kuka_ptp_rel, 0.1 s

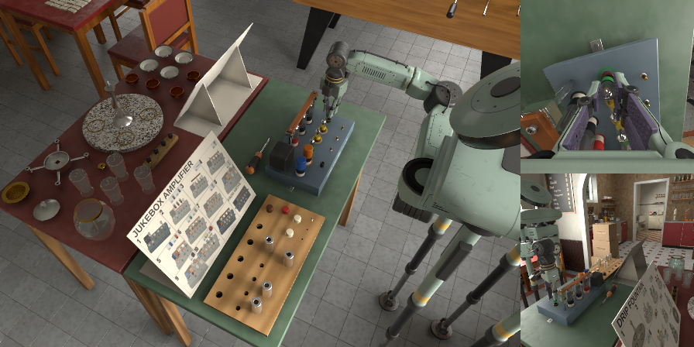R joints 91 101 -80 96 102 -98 -68, 614 -340 94, 0 0 -100, -97 26 0, 18. Torso joints 621. Base. Camera 303 780 1189, 29 -53 -79, -89 -46 -2

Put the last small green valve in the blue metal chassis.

PTP_REL {A1 -0.01, A2 -0.21, A3 -0.14, A4 0.14, A5 -0.21, A6 0.14, A7 0.09}
GRIP(8.4)
